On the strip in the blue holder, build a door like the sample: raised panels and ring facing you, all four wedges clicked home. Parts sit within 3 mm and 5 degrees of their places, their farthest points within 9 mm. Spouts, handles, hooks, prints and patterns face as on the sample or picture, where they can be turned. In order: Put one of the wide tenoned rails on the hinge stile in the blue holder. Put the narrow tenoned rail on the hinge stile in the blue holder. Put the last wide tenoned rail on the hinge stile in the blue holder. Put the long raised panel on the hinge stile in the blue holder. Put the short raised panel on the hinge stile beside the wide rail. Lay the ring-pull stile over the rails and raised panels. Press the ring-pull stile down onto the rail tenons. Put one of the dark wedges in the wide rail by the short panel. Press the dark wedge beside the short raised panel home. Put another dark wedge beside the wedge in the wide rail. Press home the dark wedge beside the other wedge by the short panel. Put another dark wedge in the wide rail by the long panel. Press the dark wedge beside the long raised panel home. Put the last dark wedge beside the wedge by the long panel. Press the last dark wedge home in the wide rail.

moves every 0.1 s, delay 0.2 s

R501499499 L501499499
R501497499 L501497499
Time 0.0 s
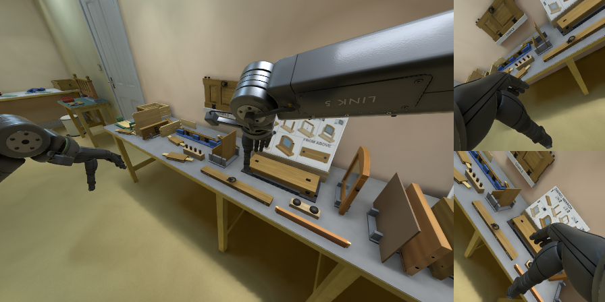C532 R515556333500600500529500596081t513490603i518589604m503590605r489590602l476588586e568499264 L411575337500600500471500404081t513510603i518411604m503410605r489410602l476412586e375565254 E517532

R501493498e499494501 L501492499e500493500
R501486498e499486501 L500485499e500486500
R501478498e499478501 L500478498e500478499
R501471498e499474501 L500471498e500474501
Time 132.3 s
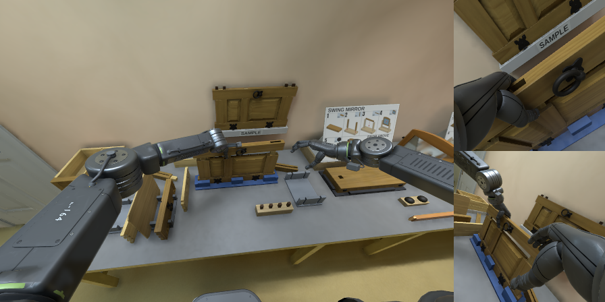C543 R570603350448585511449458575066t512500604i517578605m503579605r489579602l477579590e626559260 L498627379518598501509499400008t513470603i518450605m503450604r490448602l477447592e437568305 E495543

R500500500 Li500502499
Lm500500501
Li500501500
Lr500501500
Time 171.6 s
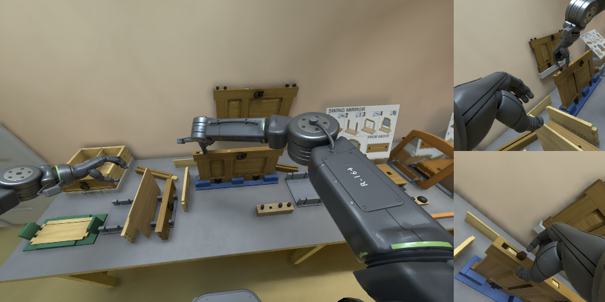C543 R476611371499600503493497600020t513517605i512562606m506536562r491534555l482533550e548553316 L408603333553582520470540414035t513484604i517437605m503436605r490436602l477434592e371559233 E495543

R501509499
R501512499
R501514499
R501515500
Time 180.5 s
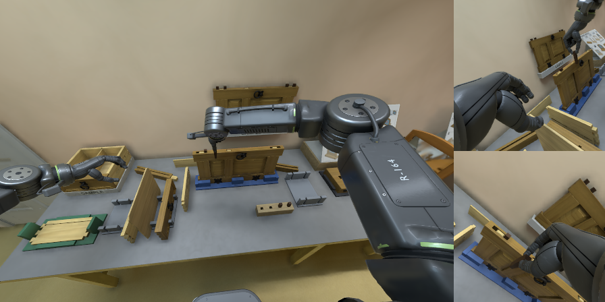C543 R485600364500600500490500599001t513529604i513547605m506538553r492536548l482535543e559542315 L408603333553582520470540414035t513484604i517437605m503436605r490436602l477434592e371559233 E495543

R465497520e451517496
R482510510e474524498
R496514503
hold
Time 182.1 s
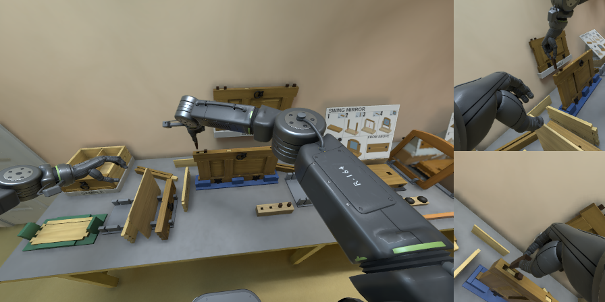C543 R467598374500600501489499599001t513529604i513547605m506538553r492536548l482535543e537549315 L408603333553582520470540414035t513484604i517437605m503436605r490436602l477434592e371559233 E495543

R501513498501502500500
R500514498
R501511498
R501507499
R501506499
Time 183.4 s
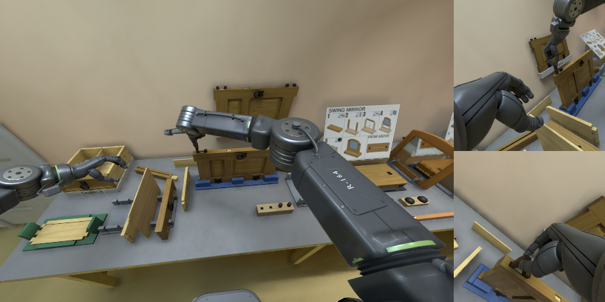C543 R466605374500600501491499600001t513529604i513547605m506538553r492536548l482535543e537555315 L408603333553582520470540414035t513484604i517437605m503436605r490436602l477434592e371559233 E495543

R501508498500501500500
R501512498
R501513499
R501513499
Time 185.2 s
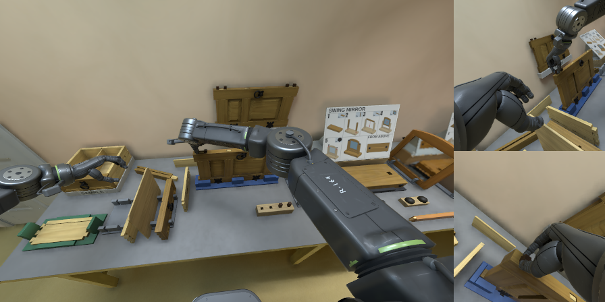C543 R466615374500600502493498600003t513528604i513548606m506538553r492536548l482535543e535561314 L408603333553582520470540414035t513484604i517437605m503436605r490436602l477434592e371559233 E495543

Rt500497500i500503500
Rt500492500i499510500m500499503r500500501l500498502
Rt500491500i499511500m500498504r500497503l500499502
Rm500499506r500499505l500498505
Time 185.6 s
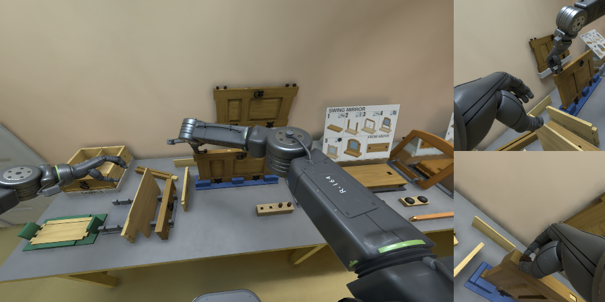C543 R466615374500600502493498600007t513525604i513551606m506538553r492536548l482535543e535561314 L408603333553582520470540414035t513484604i517437605m503436605r490436602l477434592e371559233 E495543

Rm500500505l500500503
Ri500502500m500501505r500500503
Rl501500501
Rr500500503l501499503
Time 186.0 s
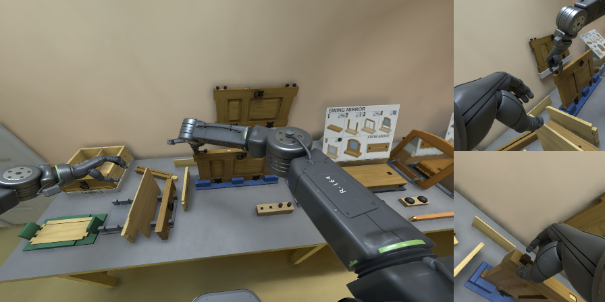C543 R466615374500600502493498600019t513518604i512561606m506536559r492534552l482533547e535561314 L408603333553582520470540414035t513484604i517437605m503436605r490436602l477434592e371559233 E495543

Rr500500502l500500501
Rl500500502
Rr500500501
R502494497
R502487494
R502484488
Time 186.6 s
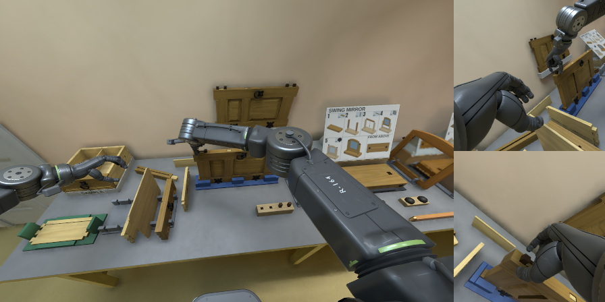C543 R466615374500600502493498600020t513517604i513562606m506537562r492534555l482533550e535561314 L408603333553582520470540414035t513484604i517437605m503436605r490436602l477434592e371559233 E495543

R503489482499500500500
R503497481
R502504487
R501508494
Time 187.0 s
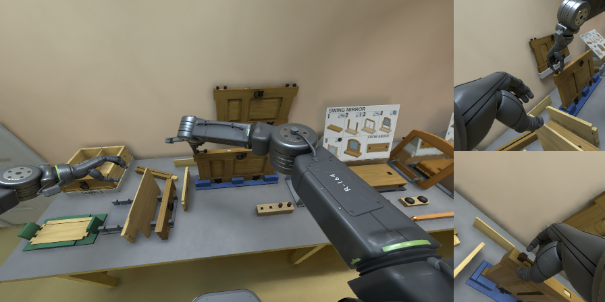C543 R467611370500600502493498600020t513517604i513562606m506537562r492534556l482533550e539558315 L408603333553582520470540414035t513484604i517437605m503436605r490436602l477434592e371559233 E495543

R501509498
R502510499
R502513499
R502515500
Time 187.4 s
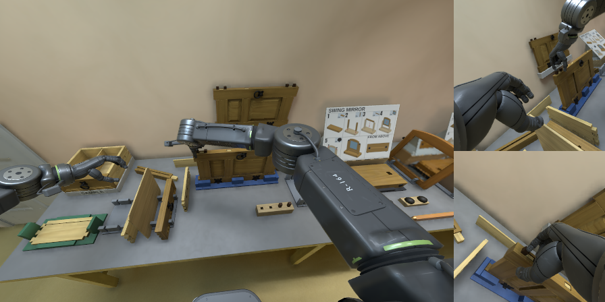C543 R467612369500600502493498600020t513517604i512562605m506537562r492534556l482533550e539559315 L408603333553582520470541414035t513484604i517437605m503436605r490436602l477434592e371559233 E495543

R502515500
R502517500
R502518500
R502519500
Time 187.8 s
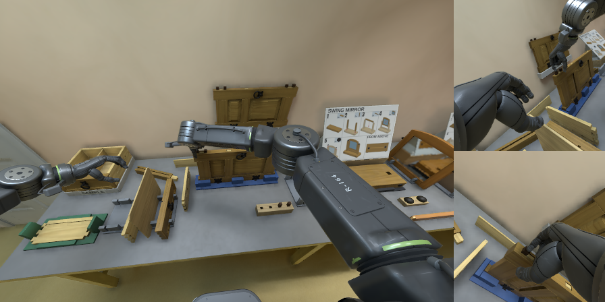C543 R466613370499600504493496600020t513517604i512562605m506537562r492534556l482533550e539560316 L408603333553582520470541414035t513484604i517437605m503436605r490436602l477434592e371560235 E495543

hold
hold
R502502499i501501502
R505488498t500502500i501500502
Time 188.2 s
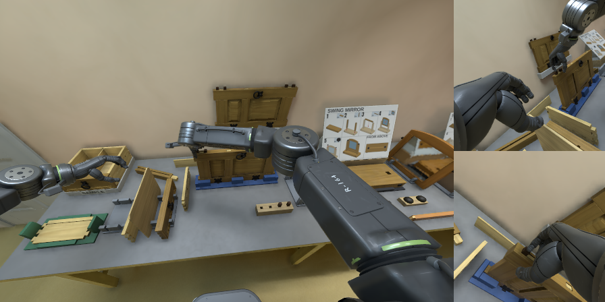C543 R466613370499600505493495600020t513517604i512561604m506537562r492534556l482533550e539560317 L407603334553582520470541414035t513484604i517437605m503436605r490436602l477434592e371560235 E495543

R519488494t500505500i500497501e521482503
R536493487i500494500e538481505
R552505478498499500500i500494499r500500499e552491504
R560516475t500507499i501490498m500500498r500500498l500500498e560506500 Le499499501
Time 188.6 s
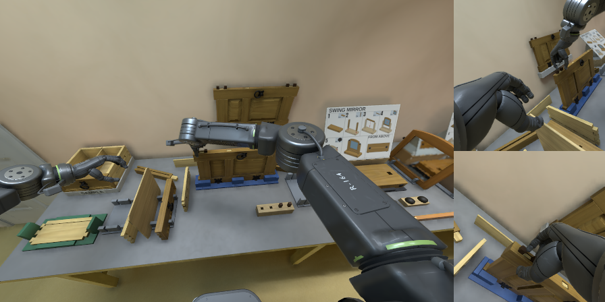C543 R470611367500600502493498600017t513520604i513561606m506537562r492534556l482533550e542558315 L408604333553582520470540414035t513484604i517437605m503436605r490436602l477434592e372560233 E495543

R562522476t500499500i500498499m499500500r499500500l501500500
R562526478t500499500i500502500r500500501
R561527478i499504501m500500501r500500501l500500501
R562526477e558509483
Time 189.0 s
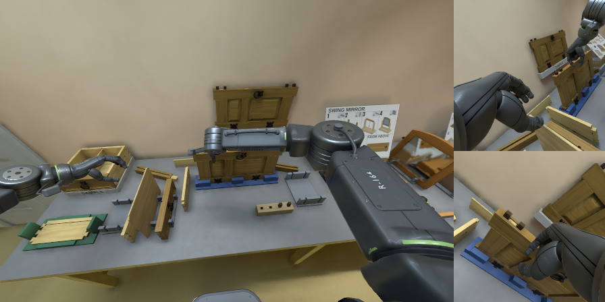C543 R491617360500600501492499600011t513522604i513554605m505537562r491534555l482533550e566559315 L408603333553582520470541414035t513484604i517437605m503436605r490436602l477434592e371559233 E495543

R562526476499499500500e557508479
R563525476e553508476
R562526477e552509472
R562526477e549508469
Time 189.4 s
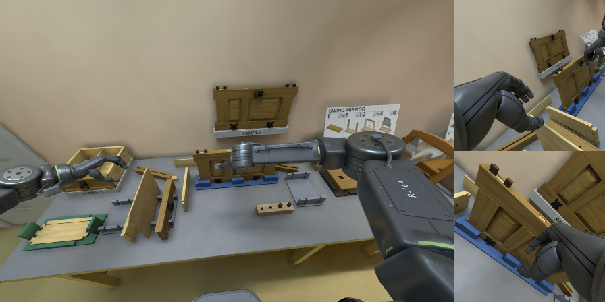C543 R512626353500600501491499600013t513522604i513557605m506537562r492534556l482533550e586562309 L408603333553582520470541414035t513484604i517437605m503436605r490436602l477434592e371559233 E495543

R561526477e547506466
R561526477500499499500e545504463
R561525477
R562525478
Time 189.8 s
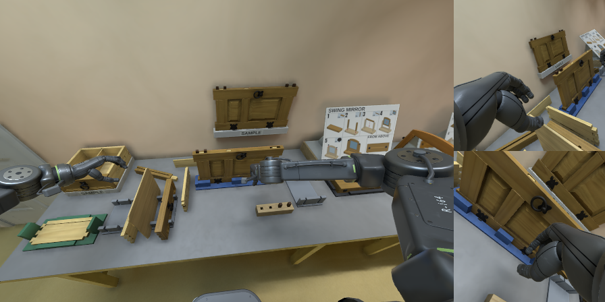C543 R533635345500600501491499600013t513522604i513557605m506537562r492534556l482533550e602564297 L407603333553582520470540414035t513484604i517437605m503436605r490436602l477434592e371559233 E495543

R562526477
R559527478
R546532483499499500500
R531536488
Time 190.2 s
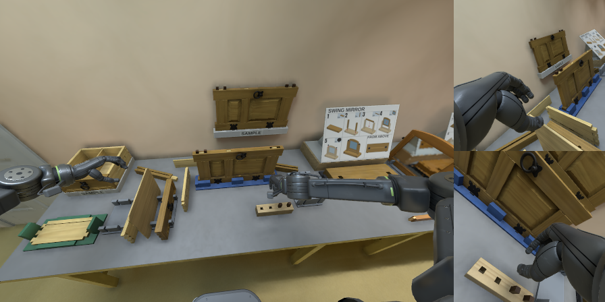C543 R553644338500600501490499600013t513522604i513557605m506537562r492534556l482533550e615566282 L407604333553582520470540414035t513484604i517437605m503436605r490436602l477434592e371559233 E495543

R516528494
R507516497
hold
hold
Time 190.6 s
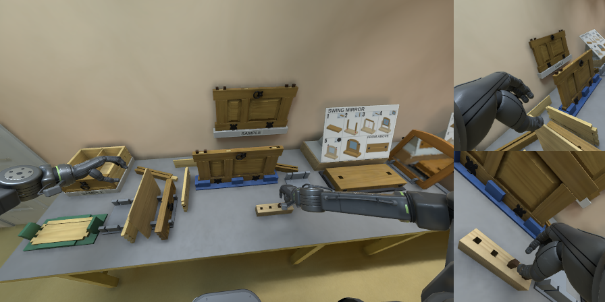C543 R561654335500600500489500599013t513522604i513557605m506537562r492534556l482533550e617568278 L407604333553582520470540414035t513484604i517437605m503436605r490436602l477434592e371559234 E495543

hold
hold
hold
hold
R498499500
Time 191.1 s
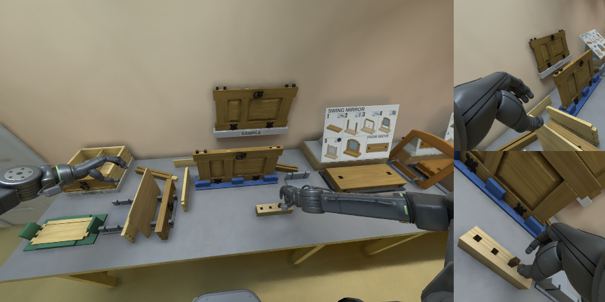C543 R561654335500600500489500599013t513522604i513557605m506537562r492534556l482533550e617568278 L407604333553582520470540414035t513484604i517437605m503436605r490436602l477434592e371559233 E495543

hold
hold
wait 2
R500507499e497501505
R500514499t500502500i500497500e495505507
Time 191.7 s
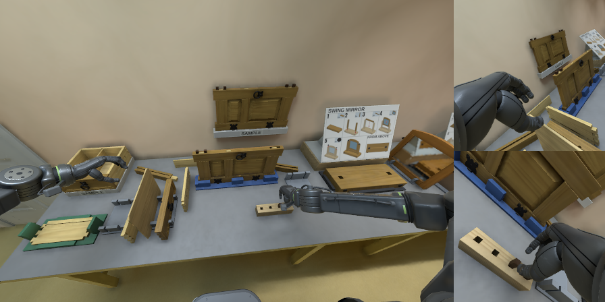C543 R561654336500600500489500599013t513522604i513557605m506537562r492534556l482533550e617568279 L407604333553582520470540414035t513484604i517437605m503436605r490436602l477434592e371559234 E495543

R500519499t500503500i500496499e493508508
R500519500t500507499i501493498m500500498r500500498l500500498
R501516499t500504500i501496500m500500501r499500500l501500500
R501512499t500503501i500498501r500500501
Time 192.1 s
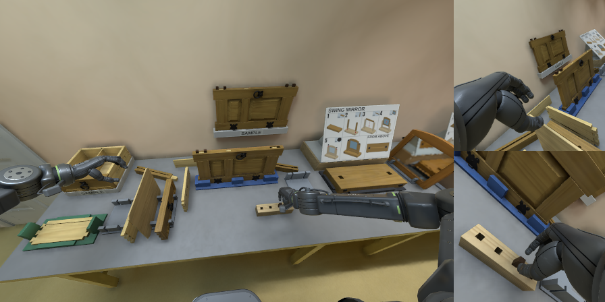C543 R561659336500600500489500599008t513525604i513553605m506537562r492534555l482533550e615570281 L407603333553582520470540414035t513484604i517437605m503436605r490436602l477434592e371559233 E495543

Rt500502501i500499501r500500501l500500501
Rt500503500i500496500
Rt500502499i500498499
Rt500507498i501494498m500500498r500500499l500500499
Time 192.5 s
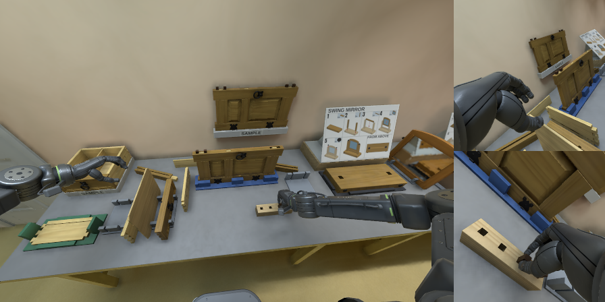C543 R561663336500600500489500599003t513528605i513550605m506537563r492534556l482533550e615572281 L407604333553582520470540414035t513484604i517437605m503436605r490436602l477434592e371559233 E495543

Rt501509497i502491497m500500497r500500497l501500498
R500500499
Rm500500497l501500498
Rm500500497r500500498l501500498
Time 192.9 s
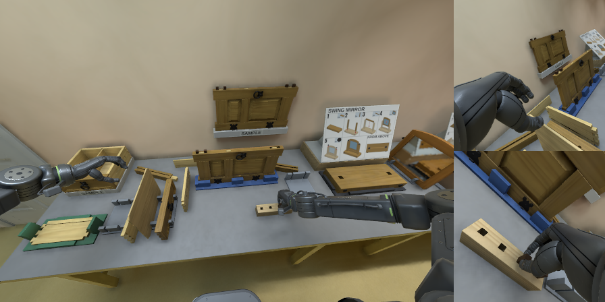C543 R561663336500600500489500599000t513530604i514548605m506537560r492534553l482533548e615572281 L407604333553582520470540414035t513484604i517437605m503436605r490436602l477434592e371559233 E495543

Rr500500498
R501499499m500500497r500500498l500500498
R501494499
R501489499m500500498r500500498l500500498
R500484499m500500498r500500498
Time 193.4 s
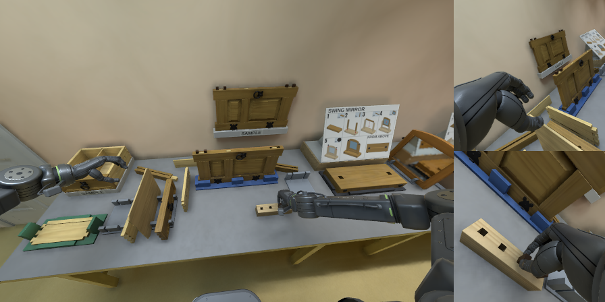C543 R561663336500600500489500599000t513530604i514549605m506537557r492534551l483533546e614572281 L407604333553582520470540414035t513484604i517437605m503436605r490436602l477434592e371559233 E495543

R500481499
R500475499m500500498r500501498l500501499
R501469499
R500464500
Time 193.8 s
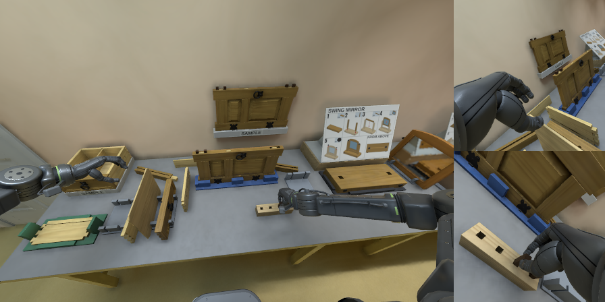C543 R561657336500600500489500599000t513530604i514548605m506537554r492533549l482533544e617569279 L407604333553582520470540414035t513484604i517437605m503436605r490436602l477434592e371559233 E495543

R499460503
R498454512e504481498
R496448521m500501499r500501499l500501499e501479503
R494443529e498478508
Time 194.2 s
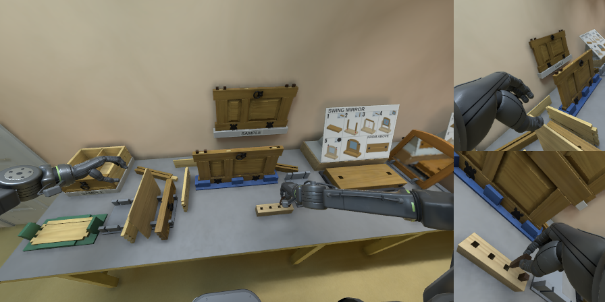C543 R560645336500600500489500599000t513530604i514548605m506537553r492534548l482534544e619564277 L407604333553582520470540414035t513484604i517437605m503436605r490436602l477434592e371559234 E495543

R493442533e495479512
R493441536e493479516
R493442538e489480518
R492443541e486481521
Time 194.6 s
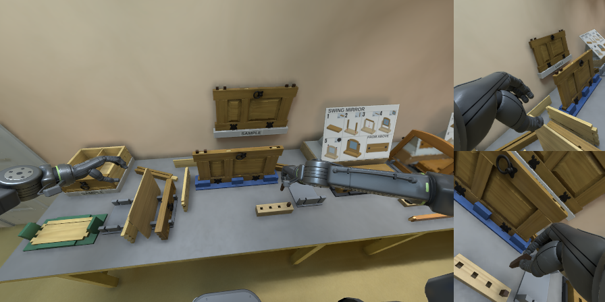C543 R559626346500600500489500599001t513530604i514548605m506538552r492535547l482535543e618556280 L407603333553582520470540414035t513484604i517437605m503436605r490436602l477434592e371559233 E495543

R491447544e481479525
R490453549
R489458554501501500500
R489463557
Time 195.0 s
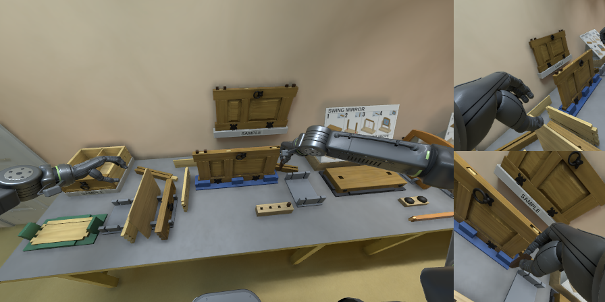C543 R556607361500600499489501599001t513530604i514548605m506538552r492535547l482535543e612549288 L407603333553582520470540414035t513484604i517437605m503436605r490436602l477434592e371559233 E495543

R489470556
R493488540t502508498i500492497r499501500
R497506520
R500512505
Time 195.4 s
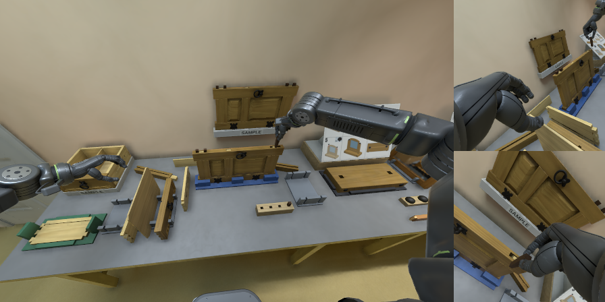C543 R552594380500600499490501599001t513530604i514548605m506538552r492535547l482535543e601545299 L407602333553582520470540414035t513484604i517437605m503436605r490436602l477434592e371559233 E495543

hold
R501503499
hold
hold
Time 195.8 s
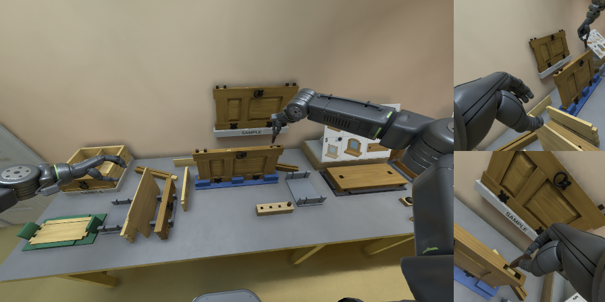C543 R551597383500600500490500600001t514530604i513548605m506538552r491536547l482535543e600546300 L407602333553582520470540414035t513484604i517437605m503436605r490436602l477434592e371559233 E495543

hold
R501507499500499500500
R501514498
R501515499
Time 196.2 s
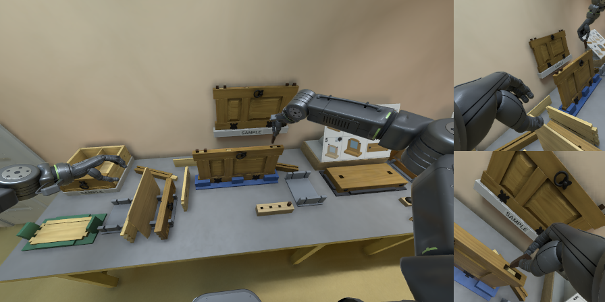C543 R551597383500600500490500600001t514530604i513548605m506538552r491536547l482535543e600547300 L407602333553582520470540414035t513484604i517437605m503436605r490436602l477434592e371559233 E495543

R501512499501499500500
R501508499
R501506498
R501506498
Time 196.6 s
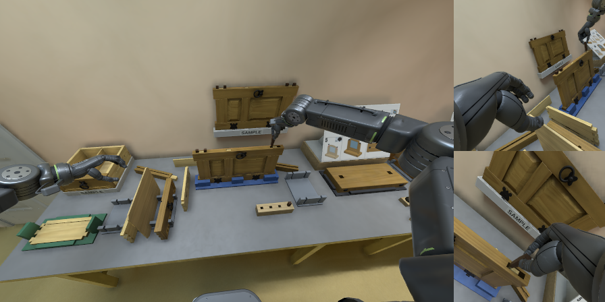C543 R551602383500600500489500599001t514530604i513548605m506538552r491536547l482535543e600549300 L407602333553582520470540414035t513484604i517437605m503436605r490436602l477434592e371559233 E495543

R501506499
hold
hold
R500500499
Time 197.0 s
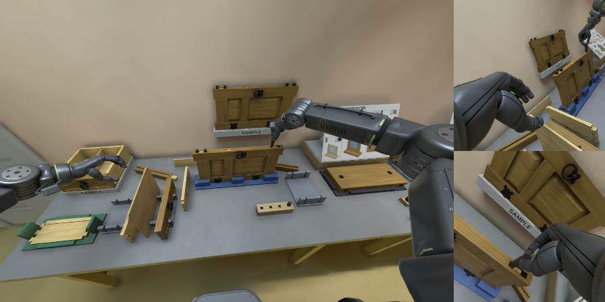C543 R551604383500600501488499599001t514530604i513548605m506538552r491536547l482535543e600550300 L407602333553582520470540414035t513484604i517437605m503436605r490436602l477434592e371559233 E495543

hold
hold
Rt500508497
hold
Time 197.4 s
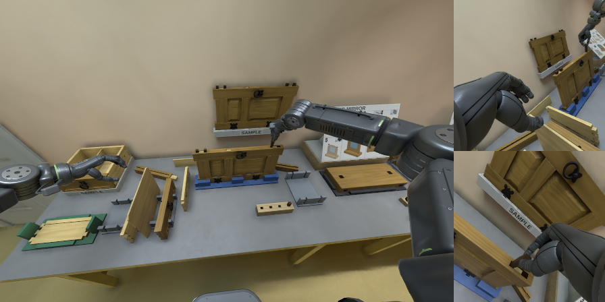C543 R551605383500600501489499599001t514530604i513548605m506538552r491536547l482535543e600550300 L407602333553582520470540414035t513484604i517437605m503436605r490436602l477434592e371559233 E495543

R501499498
hold
R502499498
hold
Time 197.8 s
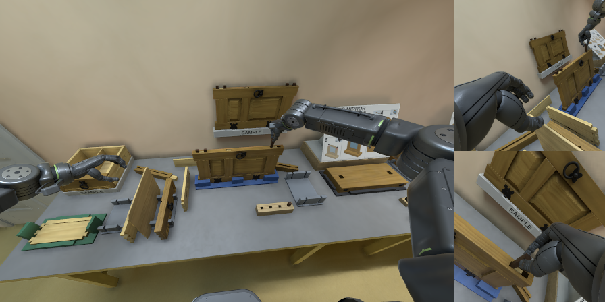C543 R551605383500600501489499599001t513530604i513548605m506538552r491536547l482535543e600550300 L407602333553582520470540414035t513484604i517437605m503436605r490436602l477434592e371559233 E495543

hold
hold
R500493499
R500486498
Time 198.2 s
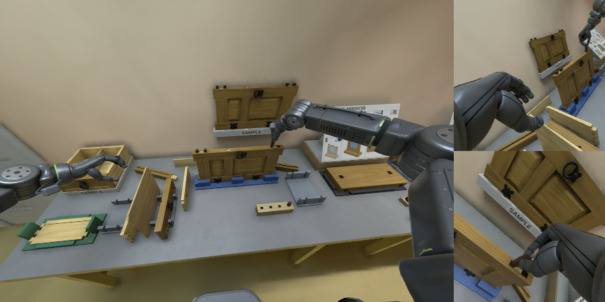C543 R551605383500600501489499599001t513530604i513548605m506538552r491536547l482535543e600550300 L407602333553582520470540414035t513484604i517437605m503436605r490436602l477434592e371559233 E495543

R500480498
R501479498
R501485499
hold
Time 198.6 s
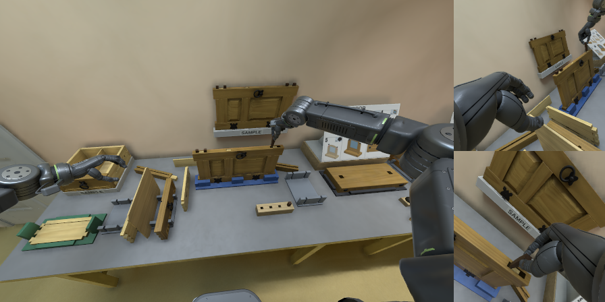C543 R551600383500600501489499599001t513530604i513548605m506538552r491536547l482535543e600548299 L407602333553582520470540414035t513484604i517437605m503436605r490436602l477434592e371559233 E495543

hold
R501499499
hold
hold
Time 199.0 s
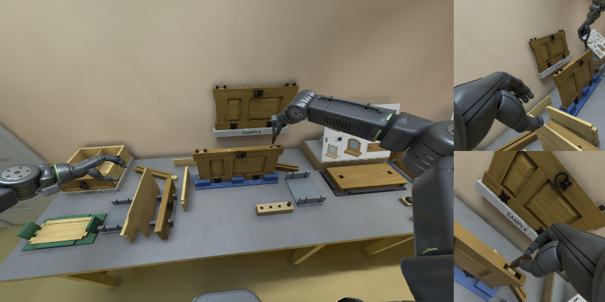C543 R551597383500600501489499599001t513530604i513548605m506538552r491536547l482535543e600547299 L407602333553582520470540414035t513484604i517437605m503436605r490436602l477434592e371559233 E495543

R500507499
R500514499501501500500
R500515499
R501511499
R501508498
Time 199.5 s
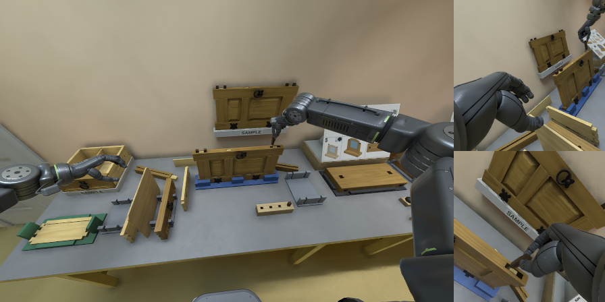C543 R551600383500600501489499599001t513530604i513548605m506538552r491536547l482535543e600548300 L407602333553582520470540414035t513484604i517437605m503436605r490436602l477434592e371559233 E495543

R501506498e498501502
R501506498e497499503
R501505499
R500504499
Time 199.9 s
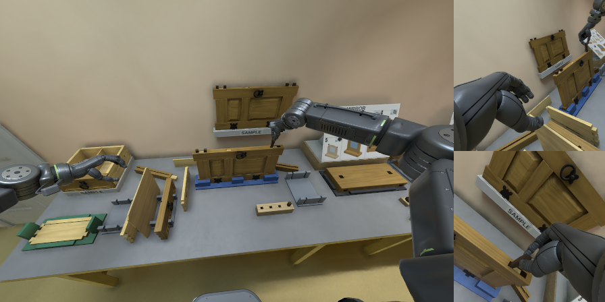C543 R551604383500600501489499599001t513530604i513548605m506538552r491536547l482535543e600549300 L407602333553582520470540414035t513484604i517437605m503436605r490436602l477434592e371559233 E495543

hold
hold
hold
R501504499
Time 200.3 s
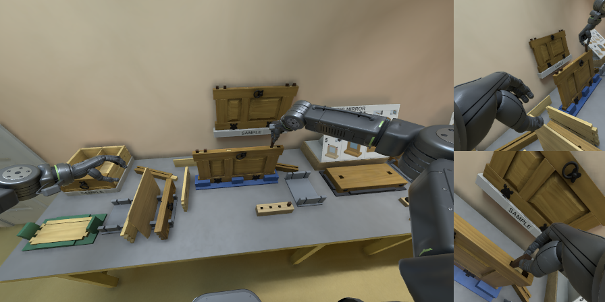C543 R551605383500600502489499599001t513530604i513548605m506538552r491536547l482535543e600550300 L407603333553582520470540414035t513484604i517437605m503436605r490436602l477434592e371559233 E495543

R501509499
R501513499
R501514499
R501514499500501501500
